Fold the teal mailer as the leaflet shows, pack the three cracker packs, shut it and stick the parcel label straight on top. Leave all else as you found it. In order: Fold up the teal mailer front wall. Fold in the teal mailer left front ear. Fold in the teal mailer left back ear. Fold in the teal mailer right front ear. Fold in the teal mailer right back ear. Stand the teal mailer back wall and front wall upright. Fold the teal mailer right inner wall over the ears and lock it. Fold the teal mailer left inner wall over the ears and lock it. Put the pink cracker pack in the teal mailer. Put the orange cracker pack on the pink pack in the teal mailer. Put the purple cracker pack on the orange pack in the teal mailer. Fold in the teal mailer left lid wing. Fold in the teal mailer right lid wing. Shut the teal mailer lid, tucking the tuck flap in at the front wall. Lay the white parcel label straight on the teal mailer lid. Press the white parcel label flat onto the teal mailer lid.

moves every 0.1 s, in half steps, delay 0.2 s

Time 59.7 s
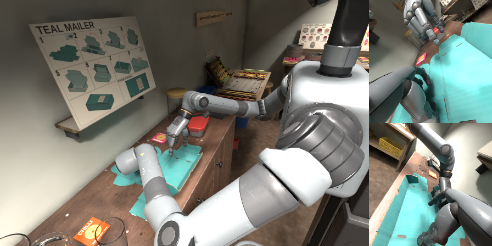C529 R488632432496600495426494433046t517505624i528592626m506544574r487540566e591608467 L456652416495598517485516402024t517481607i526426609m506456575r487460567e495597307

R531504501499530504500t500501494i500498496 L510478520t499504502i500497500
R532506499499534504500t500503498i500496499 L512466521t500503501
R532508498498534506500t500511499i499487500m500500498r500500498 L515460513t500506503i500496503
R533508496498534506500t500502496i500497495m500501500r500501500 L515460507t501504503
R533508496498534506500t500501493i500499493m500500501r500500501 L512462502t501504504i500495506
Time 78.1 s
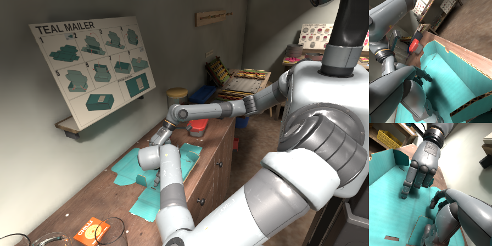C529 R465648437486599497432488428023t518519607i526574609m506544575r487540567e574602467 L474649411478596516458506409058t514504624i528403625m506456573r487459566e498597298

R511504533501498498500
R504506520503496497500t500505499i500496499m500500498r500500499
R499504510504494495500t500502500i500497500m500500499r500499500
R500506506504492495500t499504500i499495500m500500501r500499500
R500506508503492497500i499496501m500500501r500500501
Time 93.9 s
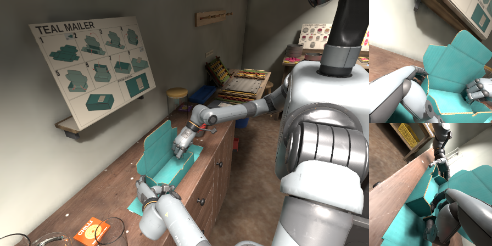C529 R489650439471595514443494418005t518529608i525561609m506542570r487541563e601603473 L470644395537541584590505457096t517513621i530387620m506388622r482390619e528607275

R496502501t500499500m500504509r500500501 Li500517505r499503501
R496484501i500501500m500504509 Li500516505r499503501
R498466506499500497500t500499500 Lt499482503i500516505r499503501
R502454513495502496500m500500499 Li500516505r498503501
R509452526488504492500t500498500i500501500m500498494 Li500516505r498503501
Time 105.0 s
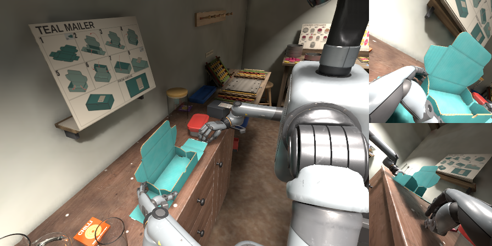C529 R519648463440575471433433467006t517535623i524558625m506558624r486558621e640609449 L473643386540524588591503458096t517514621i530389620m506389623r482389618e539611274

R482492465 Li506514505r492503501
R483482467 Li506514505r492503501
R483474467 Li506514504r492503501
R484472470e505490512 L503500503500500500500t501485503i506514504r492503501e493494496
R485472468i500502501e504488514 L503502505495500503500t501486503i506514504m499510502r492504501e487488489
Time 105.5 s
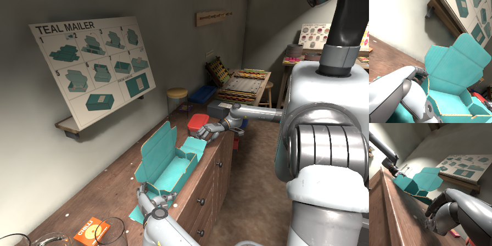C529 R516647457440574470433433468005t517535623i524557624m506558624r486558621e639609448 L473643386540525588591503458096t517514621i530388620m506389623r482390618e539611274

R481476467 L502500507492500506500i506513504r492504501
R480484464i500502501 L503500505490500505500i506513504r492503501
R479490462500498500500t500499500i500502500m500501500r500501500 L503500505490500505500t502485503i506513504r492503501
R479496462500494500500 L503500505492500506500i506513504r492503501
R479500462500490500500t500498500i500503500m500503500r500502500 L503500505492500506500i506513504r492503501
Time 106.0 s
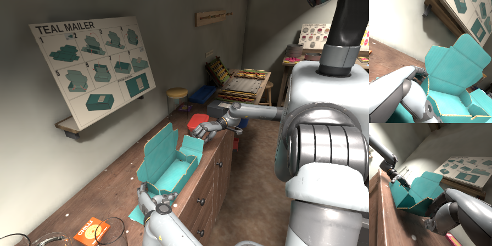C529 R511640449440574470434433468006t517535623i525558625m506558624r486558621e640608451 L473644386539530587590504458096t516515620i530389620m506389623r482390618e535607271

R478500464500486500500i500503500r500502500 L501502503490500505500t501484503i506513504m499510501r492503501
R477498466502482501500t500497500i500505500m500503500r500503500 L501500503492500504500i506514504m499510501r492503501
R481498469500482500500m500502500 Li506514504r492503501
R486500477500486500500i500504500 Lt501483503i506514504m499510502r492503501
R495498490i500503500 Li506514505m499510502r492503501
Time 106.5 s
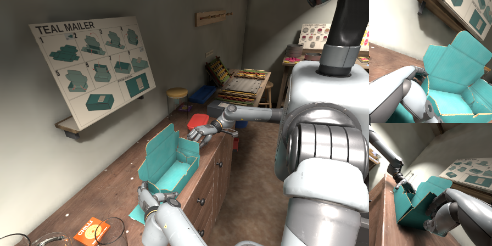C529 R505639437443574464438433461011t517533623i525561625m506561624r486561621e633610454 L474644387538540583590505457096t517515620i530389620m506390623r482391619e530602268

Lt501482504i506515505m499511502r492503501
R501500498 Li506515505m499511502r492503501
Lt501482503i506515504r491503501
R497500495501496498500t500498500i501506501m500502500r500502500 Lt501483503i507514504m499510501r492503501
R494498492501490496500i501507502 Lt501484503i507513504m499509501r492503501
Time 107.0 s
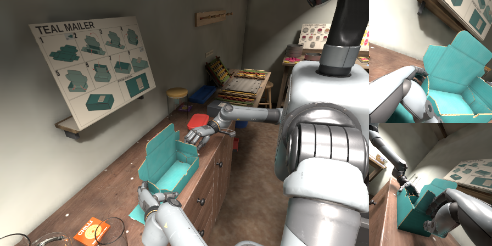C529 R503638434445574461440433457013t517532623i525562624m506562624r486562621e630611456 L474644387538540583590505457096t517515620i530389620m506390623r482391619e530602268

R491498489504486495500t500496500i501511502m500504500r500504500 Li507513504m499509501r492503501
R488498486504482493500i501512502 L501502503t501484503i507513504m499510502r492503501
R486498483506480494500t500495500i501516502m500505500r500505500 Li507514504m499510502r492504501
R487498481509480492500i502519503 Lt502484503i507514504m499511502r492504501
R486500477512480487500t500495500i502523503m500507501r500505500 Li507514504m499511502r492504501
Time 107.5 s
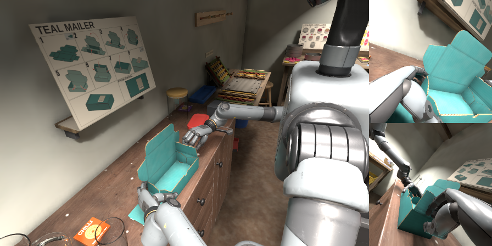C529 R502638433452577458442436449018t516528623i525560623m506565624r486566621e625610460 L473644387538540583590505457096t516514620i530389620m506389623r482391619e530602268

R485502474516480484500i502526503m500509501 Li507514504r492504501
R488504473518480483500t500496500i503530503m500512502r500504500 Lt501477504i499514505m500506500r500501501
R488506473520480483500t500496500i503533503m500513502r500503500
R488508473522482482500i503536503m500515503r500503500
R488516477525486481500t500497500i503533501m500512502r500503500
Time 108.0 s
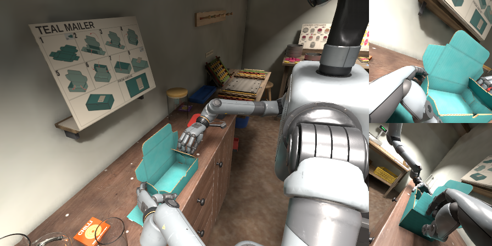C529 R500638430469587461447451431024t516522623i525561621m506566622r485572621e613606469 L473644386538541583590504457096t515514621i530389620m506389623r482391619e530602268

R491516489529488482500t500497500i500499500m500506502r500503500 Li499517505m500508501r500504501
R494518492529490482500i498484501 L501502504
R497522495529494482500t501499500i499492501m500497501r500500499
R497528497528498484500i499493500m500495500r500499500
R498530499523498486500t500503500i499492499m500499499r500497500 Lt500475503i499517505r500502501
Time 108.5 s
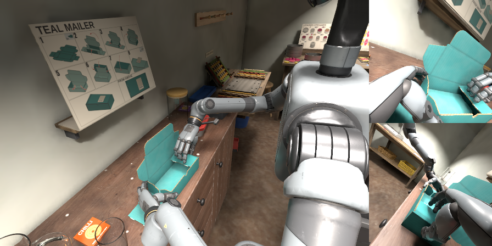C529 R498640426488597480451477416051t516518623i527588625m506582625r485576621e600601474 L474644387539540583590504456096t516514621i530387619m506388622r482390619e530602268

R499528502516500490500t500503500i499489499 Lt499474504i499517506
R501524504510500495500t500503500i499490500m500502500r500499500 Li499517506m500508502
R503522505506500495500t500499500i500501500m500500501 Lt499473504i499518506m500509502r500503501
R501516504503500497500t500504499i500499500m500497500r500499500
R499508502 Lt499475504i499518506m500508501
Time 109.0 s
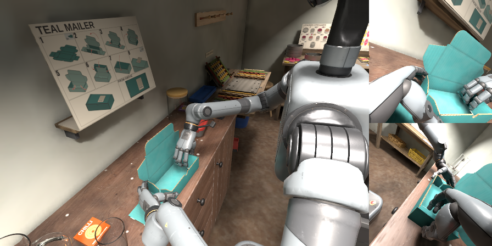C529 R498647426498600497451497413042t517520623i526576624m506580624r485574621e593600475 L474644388538540583590504457096t516514621i530387619m506388622r482390619e530602269

Rt500505499i500497500m500497499r500499500 Lt498476504i499517506
Rt500504500i500497500m500498500 Lt498477503i499517505
Ri500497500m500498500
Rt500502500i500497500m500498500 Lt498478503i499516505m500507501
Rt500502500i500496500m500498500 Li499516505
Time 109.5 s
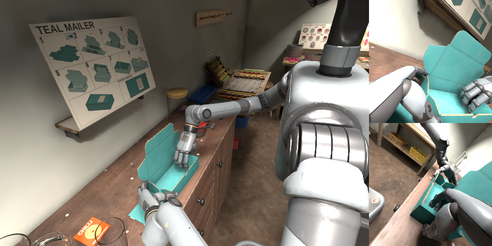C529 R498649427500600499451499413035t517525622i526575624m506577624r485574621e592601474 L474644388538540583590504457096t516514621i530386619m506388622r482390619e530602269

Rt500503500m500498500r500499500 Lt498477503i499517505m501508501
Ri500496500 Lt498476503i499517505
R501500503500498500500t500504499i500495499m500498499
R501498504t501506499i500494499m500497499r500499500 Lt497476503i499518505m501509501r501503501
R501496504500496500500t501506499i499493499 Lt497475503i499518506m501509501r501503501
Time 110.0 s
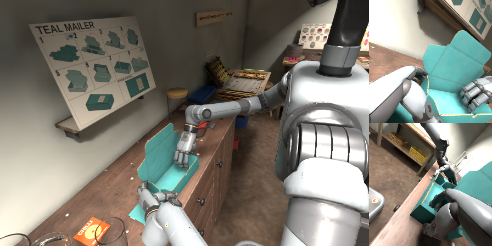C529 R498649427500600499451499413031t517527623i526574625m506575624r485573621e593601474 L474644388538540583590504457096t516513621i530387619m506388622r482390619e530602268

R501496504t501506499m500497500r500499500 Li499518506m501509501r501503501
R501496503500498500500t501507499i499493499m500497500r500499500 Lt497474503i499518506m501509501r501503501
R503496503500498500500t501507498i499492499m500497500r500498500 Li499519506m501509501r501503501
R503496505500496500500t501508498i499492499m500497500 Lt497475503i499519506m501509501r501503501
Rt501509497i499491498m500497499r500498500 Li499519506m501509502r501503501
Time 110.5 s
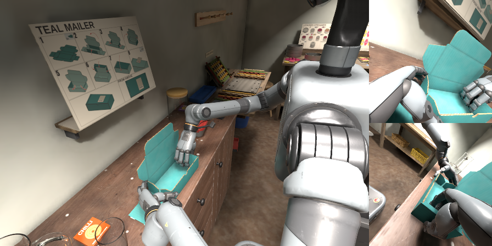C529 R498649428500600499453499412024t517531622i526571625m506572624r485572621e592600475 L474644388538540583590504457096t515513621i530386619m506387622r482390619e530602268

R501496503500498500500t500509498i499491498m500497500r500498500 Li499519506m501509502r501503501
R501496503500496500500t500509498i499491498m500497500 Lt497476503i499518506m501509502r501503501
R501496503t501510497i499492498m500497500r500498500 Li499518506m501509501r501503501
R501496503t501511496i499491497m500496499r500498500 Li499518506m501509501r501503501
Rt501512496i499491497m500496499r500498499 Lt497477503i499518506m501509501r501503501
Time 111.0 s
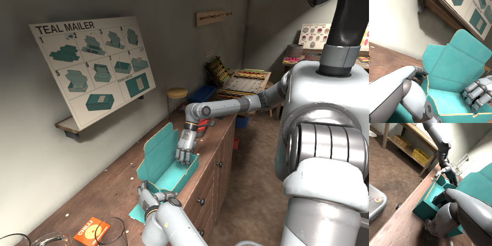C529 R499648429500600499455500411015t517536621i525566624m506568623r485569621e593599475 L474644388538540583590504457096t515513621i530386619m506387622r482390619e530602268

R500502500t502512496r500497499 Li499518506m501509501r501503501
R500508500t502512496i499492498m500498500 Li499518506m501509501r501503501
R501512498t502513496i499491498m500498500 Li499518506m501509501r501503501
R501514498t502513495i499490497 Li499518506m501509501r501503501
R499510497t502515494i499489496m500497499r500499500 Li499518506m501509502r501503501
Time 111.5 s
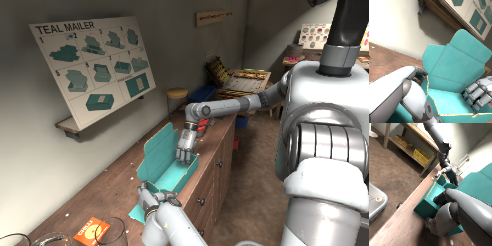C529 R499649429500600500456500410005t517540621i525562623m506562623r486566620e593599476 L474644388538539584590504457096t515513621i530386619m506387622r482390619e530602269

Rt502517493i499488496m500496499 Li499518506m501509502r501503501
Rt503518493i499488496r500499500 Li499518506m501509502r501503501
Rt503519492i499487496m500496499r500499500 Li499518506m501509501r501503501
Rr500499500 L500502500t497478503i499518506m501509501r501503501
R499502497t501509497i500494498m500498499
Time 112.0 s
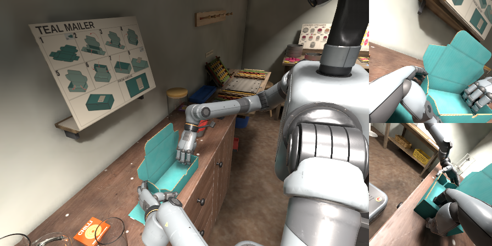C529 R499650429500600499456499410004t516540621i525561624m506561623r486564620e593600475 L474644388538540583590503457096t515513621i530386619m506387622r482389619e530602268

R497500495t500501500i500499500m500499500
R497496495t500499500i500501500m500501500r500501500
R497494495t500502500i500499500m500499500r500501500
R499492497t500502499i500500499m500500499
R498490499t500502499i500500499m500501500r500502500 Lt497477503i499518505m501509501r501503501
R499478502500502500500t500499499i500505500m500506500r500505500 Li499518505m501509501r501503501
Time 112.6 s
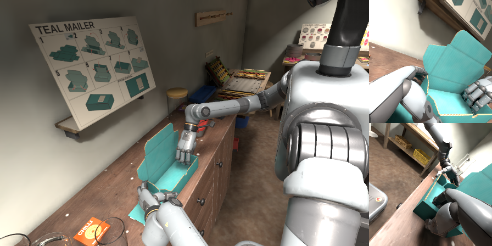C529 R499649429500600499456499410009t516537622i525562624m506562623r486564620e592600475 L474644388538540583590504457096t515513621i530386619m506387622r482390619e530602268

R499460504500504500500t500498499i500505500m500506500r500503500 Li499518505m501509501r501503501
R499446504500506500500t501499499m500504500r500501500 Lt497475504i499518506m501509502r501503501
R499444504500508500500t501498499i500501500m500499500r500498500 Lt497473503i499519506m501510502r501504501
R503454509500506500500t500496500i500499500m500498500 Li499520506m501510502r501504501
R512466523t500494502m500500501r500500501 Li499520506m501510501r501503501
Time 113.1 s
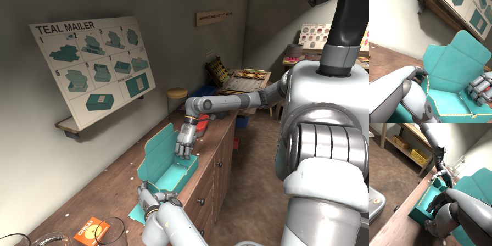C529 R499639429500600499453499412016t516535621i525567624m506567623r486568620e593597477 L474644388538540584590504457096t515514621i530387619m506387622r482390619e530602268

R514488523t500494502i500500501r500501501 Li499519506m501510501r501502501
R507512513t500495502m500502501
R499524504t500497501r500501500 Lt498475503i499519506m501510502r501503501
R498522499i500501500
R499520497
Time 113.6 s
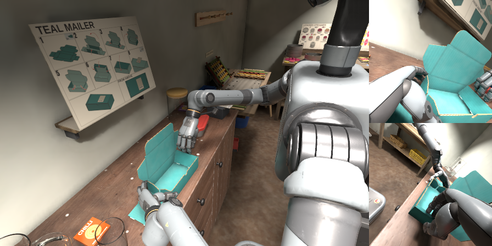C529 R501636433499600499451499413023t516528623i525567625m506567624r486567621e596594479 L474644388538540583590504457096t514513621i530386619m506387621r482389619e530602268

R500526500t501499500
R501532503i501506502 Lt497477503i499519506m501510502r501503501
R503536503i501508502m500504502
R503538503i501510503m500505503 Lt497478503i499519506m501510502r501503501
R503538505i501512503 Li499519506m501510502r501503501
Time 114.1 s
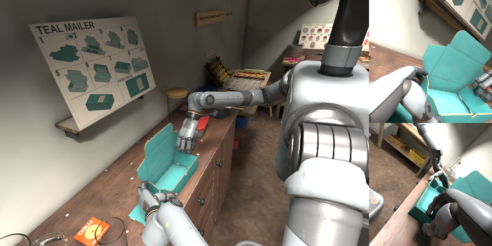C529 R500637432498600499452498413021t517526624i525562623m506565622r486568621e596595479 L474644387538540583590503457096t515513621i530386619m506387622r482389619e530602268

Ri501514504m500506505 Li499519506m501510502r501503501
Ri501515504m500507505 Li499519506m501510502r501503501
Ri501516504m500508505
Ri502518504m500509505
Ri502519504m500509505
R503528503i502520504
R501512503i502521503m500509505
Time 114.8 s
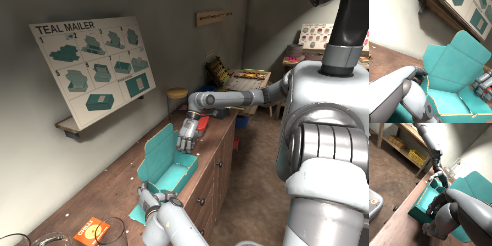C529 R500637432497600498452497412021t517526624i525562623m506565623r486568621e596596479 L474644387538540584591503458096t515513621i530386619m506387622r482389619e530602268

R501508498497502497500i502521503m500509505
R499512496486504504500t500501500m500507504
R500514492478504510500t500499500i502517501m500507502r500501500
R502516492473502512500t500501500i499493499m500507502r500499500
R503516490472502514500t500497500i499488498m500512502r500502500
